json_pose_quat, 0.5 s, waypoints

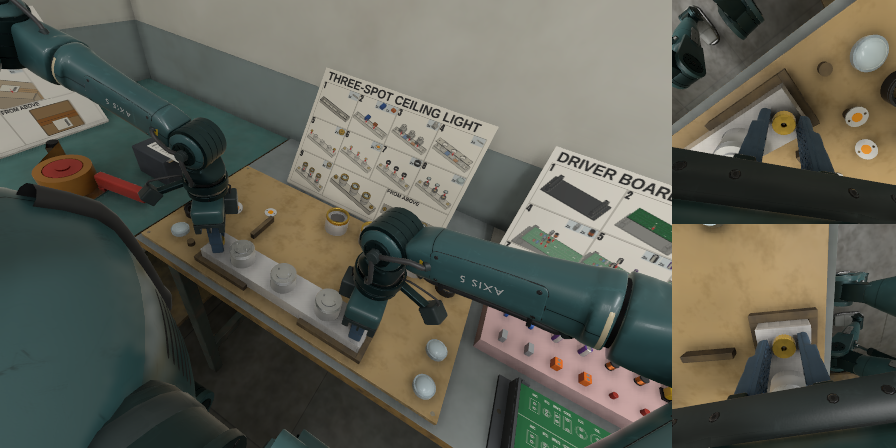R 353 -158 46, 0 0 -100, -99 -13 0, 31. L 355 156 45, 0 0 -100, 74 67 0, 31. Base. Camera 87 -194 512, 66 28 -70, 49 -86 13
{"right": {"position": [0.353, -0.158, 0.046], "rotation": [0.002, -0.750, 0.661, 0.000], "gripper": 0.031}, "left": {"position": [0.355, 0.156, 0.045], "rotation": [0.000, -0.404, -0.915, 0.002], "gripper": 0.031}, "base": [0.000, 0.000, 0.000]}

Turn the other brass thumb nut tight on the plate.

{"right": {"rotation": [0.002, -0.978, 0.208, 0.001]}, "left": {"rotation": [-0.001, 0.136, -0.991, 0.002]}}
